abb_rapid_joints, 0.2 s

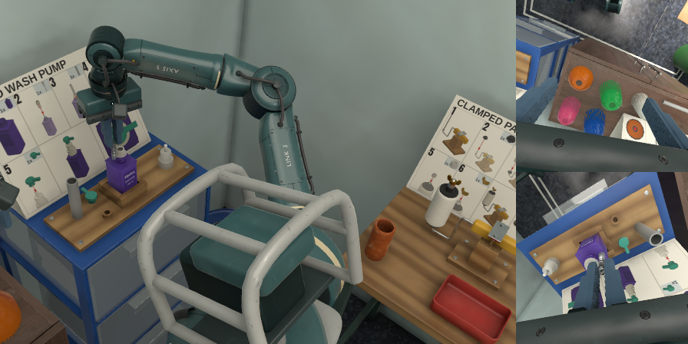R joints 137 39 -120 77 -57 100 -124, 489 -267 194, 1 1 -100, 41 91 1, 9. L joints 159 16 -129 71 -27 105 -140, 397 126 326, 0 0 -100, 0 100 0, 110. Torso joints 265. Base. Camera -113 385 960, 29 -67 -69, -87 -48 11
T_ROB_R: MoveAbsJ [136.7,38.9,-119.7,77.3,-56.7,99.7,-123.7], vmax, fine, tool0;
T_ROB_R: g_MoveTo 8.6;
T_ROB_L: MoveAbsJ [158.6,16.0,-129.0,70.7,-27.5,105.5,-140.4], vmax, fine, tool0;
T_ROB_L: g_MoveTo 110.0;
Set_torso [265.5];
Set_base [0.0,0.0,0.0];

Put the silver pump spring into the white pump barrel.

T_ROB_R: MoveAbsJ [136.8,39.1,-119.9,72.4,-57.7,102.5,-128.2], vmax, fine, tool0;
T_ROB_R: g_MoveTo 7.6;
T_ROB_L: MoveAbsJ [158.5,16.1,-129.0,70.9,-27.5,105.3,-140.3], vmax, fine, tool0;
Set_torso [266.4];
Set_base [-0.2,0.1,0.0];
